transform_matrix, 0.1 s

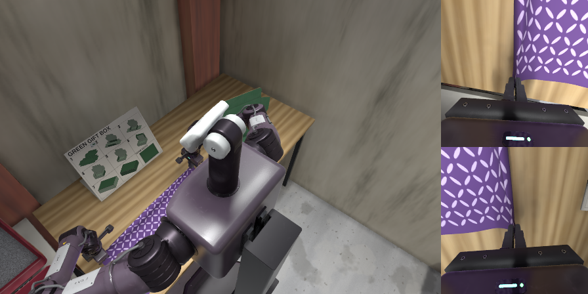R 493 -296 846, 16 0 -99, 99 0 16, 3. L 466 292 846, 16 1 -99, -99 0 -16, 3. Base. Camera -177 302 2073, 40 -50 -77, -77 -64 1
right matrix: -0.001 0.988 0.156 0.493 1.000 0.001 -0.001 -0.296 -0.002 0.156 -0.988 0.846; gripper: 0.003
left matrix: 0.004 -0.987 0.160 0.466 -1.000 -0.003 0.005 0.292 -0.005 -0.160 -0.987 0.846; gripper: 0.003
base: 0.000 0.000 0.000

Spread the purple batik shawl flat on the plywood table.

right matrix: -0.001 0.976 0.220 0.475 1.000 0.002 -0.001 -0.296 -0.002 0.220 -0.976 0.864; gripper: 0.005
left matrix: 0.004 -0.975 0.224 0.448 -1.000 -0.004 0.000 0.292 0.001 -0.224 -0.975 0.863; gripper: 0.004
